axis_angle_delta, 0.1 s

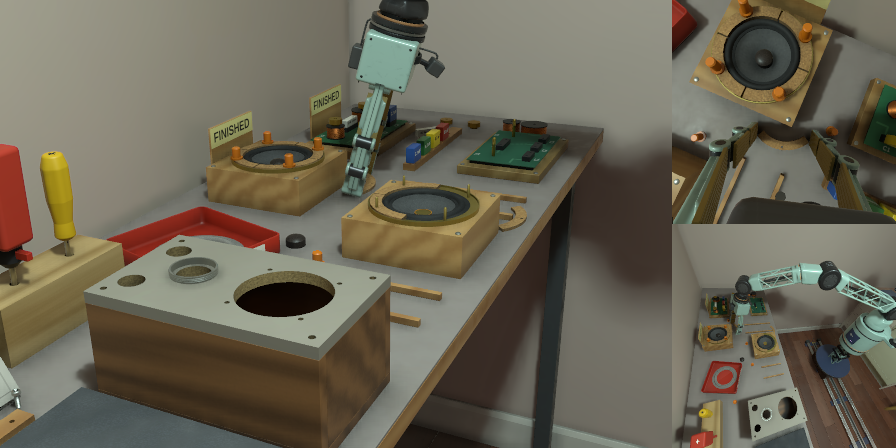R 1177 -197 874, 25 7 -97, 27 -96 0, 104. Camera 614 1003 1316, 42 -83 -38, -90 -45 -2

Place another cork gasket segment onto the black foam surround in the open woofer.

position: 0.0 0.0 -0.4; rotation: -0.14 0.99 0.05 0.1; gripper: 9.7
